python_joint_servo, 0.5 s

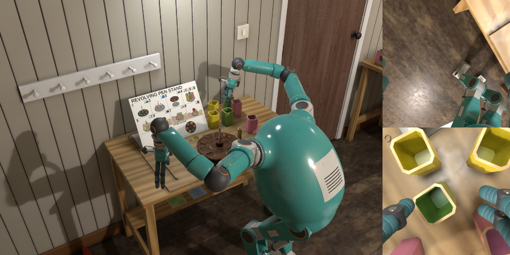R joints 118 73 -63 96 -77 88 -83, 574 -182 948, 16 24 -96, 71 -70 -5, 71, tips 0 -44 145, 12 44 146, -12 44 147. L joints 116 141 -66 108 -65 110 -53, 262 548 1009, 0 0 -100, 61 -79 0, 126, tips 0 75 145, 12 -74 147, -12 -74 147. Torso joints 331. Base. Camera -688 1235 1998, 62 -56 -55, -68 -73 -3
right.servo_j([2.060, 1.279, -1.101, 1.670, -1.347, 1.527, -1.448])
right.gripper.move(0.071)
right.move_thumb(0.000, -0.044, 0.145)
right.move_index(0.012, 0.044, 0.146)
right.move_middle(-0.012, 0.044, 0.147)
left.servo_j([2.020, 2.468, -1.147, 1.885, -1.138, 1.914, -0.919])
left.gripper.move(0.126)
left.move_thumb(0.000, 0.075, 0.145)
left.move_index(0.012, -0.074, 0.147)
left.move_middle(-0.012, -0.074, 0.147)
torso.move(0.331)
base.move(0.000, 0.000, 0.000)

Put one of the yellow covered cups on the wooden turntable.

right.servo_j([2.061, 1.276, -1.102, 1.668, -1.349, 1.528, -1.447])
right.gripper.move(0.072)
right.move_thumb(0.000, -0.045, 0.145)
left.servo_j([2.020, 2.467, -1.150, 1.882, -1.139, 1.913, -0.922])
base.move(0.003, -0.028, 0.014)
